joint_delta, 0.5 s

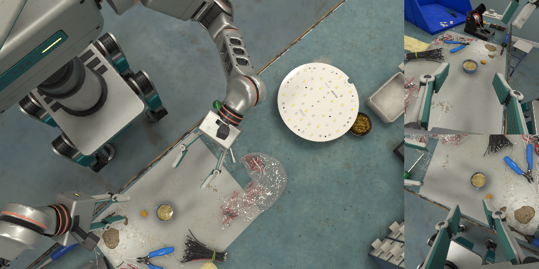R joints 81 37 -59 126 -140 109 15, 509 -80 180, 27 39 -88, 56 -81 -19, 44. L joints 32 34 -17 114 -115 82 -67, 556 117 129, 22 -89 -41, -97 -22 -5, 84. Torso joints 204. Camera 600 119 1039, -11 10 -99, 66 76 0

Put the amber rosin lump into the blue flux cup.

R542448305442387484586500 L639405350280511561350500
